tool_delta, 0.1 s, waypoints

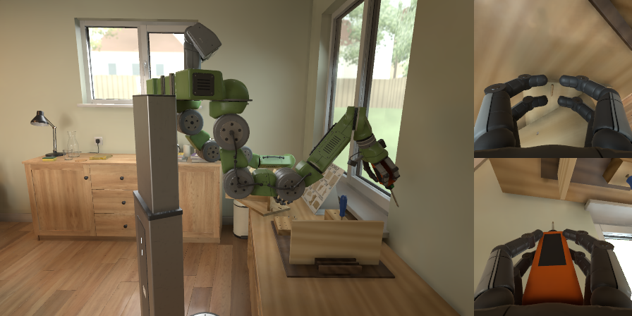R 528 260 933, 55 83 10, -17 -1 99, 29, tips 19 -22 145, 18 23 144, -18 26 146, -18 -25 146. L 280 578 1490, -2 100 3, -81 0 -58, 16, tips 18 16 130, 18 -16 130, -18 -15 130, -18 15 130. Base. Camera 1362, 0 20 98, 100 -1 0

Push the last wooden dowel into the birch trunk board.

R500500499500501500486t500535482i502451465m502450472r502550469 L496502520501500504499t500501500i500499500m500500500r500501500 B500499500
